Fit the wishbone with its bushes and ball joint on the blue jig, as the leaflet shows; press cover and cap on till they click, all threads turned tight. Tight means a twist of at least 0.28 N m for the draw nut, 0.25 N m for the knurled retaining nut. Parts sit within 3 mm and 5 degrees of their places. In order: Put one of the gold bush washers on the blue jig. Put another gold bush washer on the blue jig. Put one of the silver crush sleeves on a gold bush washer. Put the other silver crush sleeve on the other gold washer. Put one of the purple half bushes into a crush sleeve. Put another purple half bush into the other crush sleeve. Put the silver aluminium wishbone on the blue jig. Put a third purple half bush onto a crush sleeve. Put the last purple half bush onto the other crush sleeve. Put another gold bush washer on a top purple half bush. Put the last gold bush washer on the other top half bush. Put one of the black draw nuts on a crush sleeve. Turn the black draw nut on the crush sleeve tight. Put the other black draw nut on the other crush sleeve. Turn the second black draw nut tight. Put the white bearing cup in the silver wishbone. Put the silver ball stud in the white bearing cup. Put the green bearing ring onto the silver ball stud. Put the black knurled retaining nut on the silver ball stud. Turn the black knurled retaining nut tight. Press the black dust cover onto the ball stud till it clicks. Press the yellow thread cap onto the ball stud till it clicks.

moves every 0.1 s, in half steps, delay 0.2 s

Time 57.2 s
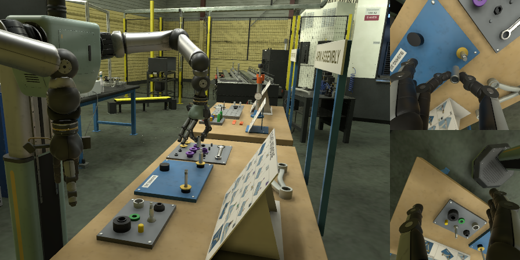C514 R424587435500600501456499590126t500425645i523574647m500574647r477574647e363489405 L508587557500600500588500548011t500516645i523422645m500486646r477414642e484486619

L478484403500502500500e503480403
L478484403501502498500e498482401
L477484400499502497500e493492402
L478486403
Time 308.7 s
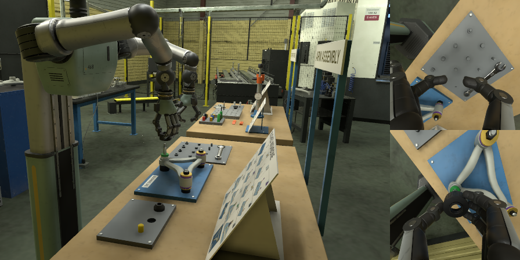C514 R475583561500600500577500437044t500471645i523524646m500532647r477522645e461479496 L498587638500600500589500546027t500523629i523399631m500479630r477398629e456495693

hold
R494514498
R492532499499500497500
R492540499
R494538498499500497500
R494534498499500497500
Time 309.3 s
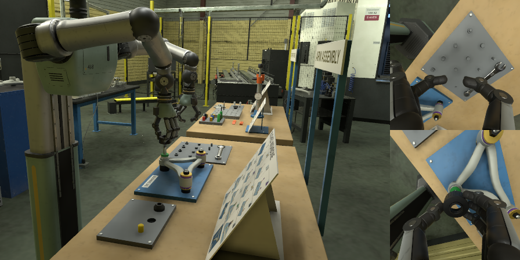C514 R474589561501600499577498437044t500471645i523524646m500532647r477522645e462482498 L498587638500600500589500546027t500523629i523399631m500479630r477398629e456495693

R496530499
R496528499
R496522499
R496512499
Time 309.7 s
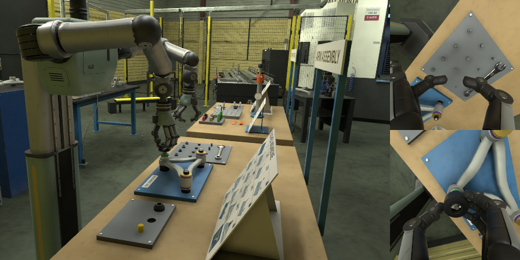C514 R474596561502600498577497437044t500471645i523524646m500532647r477522645e462487499 L498587638500600500589500546027t500523629i523399631m500479630r477398629e456495693

R499504497
hold
R496498499
R496498499
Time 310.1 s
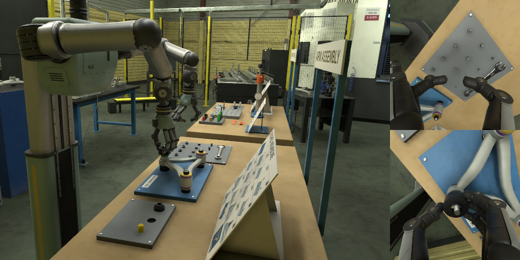C514 R474599561502600498577497437044t500471645i523524646m500532647r477522645e463489499 L498587638500600500589500546027t500523629i523399631m500479630r477398629e456495693

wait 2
R498500499
R498502499
R496504499
R496504499
R498504499
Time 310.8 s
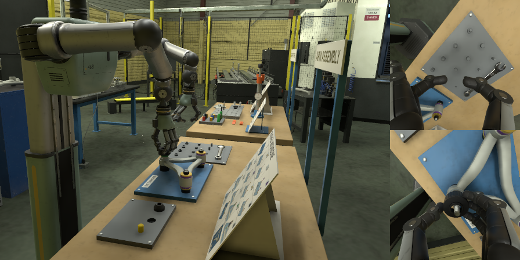C514 R474599561502600498577497437044t500471645i523524646m500532647r477522645e463489500 L498587638500600500589500546027t500523629i523399631m500479630r477398629e456495693

R498504499
R496504499
R496504499
R498504499
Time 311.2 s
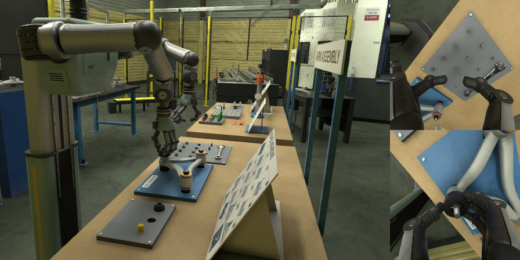C514 R474601561502600498577497437044t500471645i523524646m500532647r477522645e463490500 L498587638500600500589500546027t500523629i523399631m500479630r477398629e456495693

R498504499r500496499
R496504499
R497504497
R497504497
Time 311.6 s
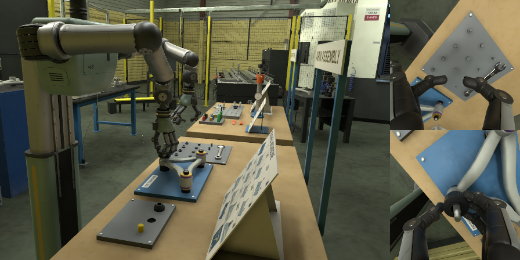C514 R474602561502600498577497437044t500471645i523524646m500532647r477522645e463491500 L498587638500600500589500546027t500523629i523399631m500479630r477398629e456495693

R496504499
hold
R496498499
hold
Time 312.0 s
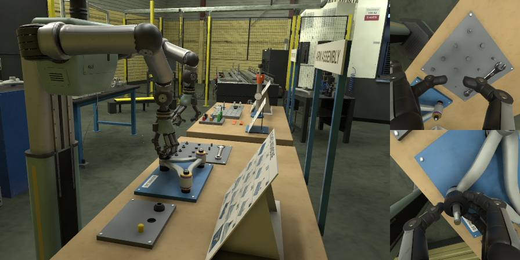C514 R474603561502600498577498437044t500471645i523524646m500532647r477521645e463492500 L498587638500600500589500546027t500523629i523399631m500479630r477398629e456495693

R496498499
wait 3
R496498499501510498500
R496498499501542498500
R496500501501574498500
R496502501501590498500
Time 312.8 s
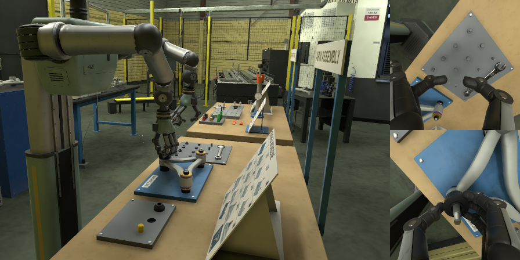C514 R474603561502600499568497427044t500471645i523524646m500532647r477521645e463493500 L498587638500600500589500546027t500523629i523399631m500479630r477398629e456495693

R496502499501592496500
R496502499503592497500
R496500499503592499500
R496500499501592498500
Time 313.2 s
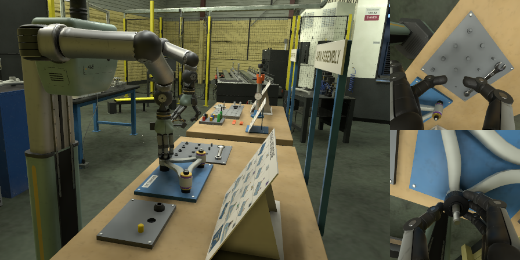C514 R474603561503600499507499400044t500471645i523524646m500532647r477521645e463499497 L498587638500600500589500546027t500523629i523399631m500479630r477398629e456495693

R496502499501592498500
R496502499503594499500
R497500497503594499500
R497500497503592499500
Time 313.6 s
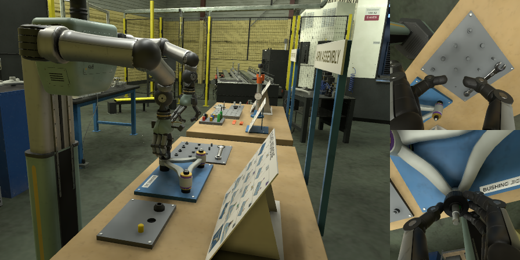C514 R474603561503600498442500419044t500471645i523524646m500532647r477521645e462505495 L498587638500600500589500546027t500523629i523399631m500479630r477398629e456495693

R497502497501592498500
R497502497501592498500
R497502497503592499500
R497500497503592499500
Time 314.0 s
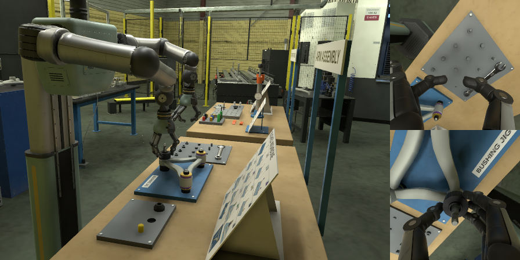C514 R475604561502600498404502474044t500470645i523523646m500531647r477520645e461511494 L498587638500600500589500546027t500523629i523399631m500479630r477398629e456495693

R497500497503592499500
R495502496501594498500
R495502496501592498500
R495500496501592498500
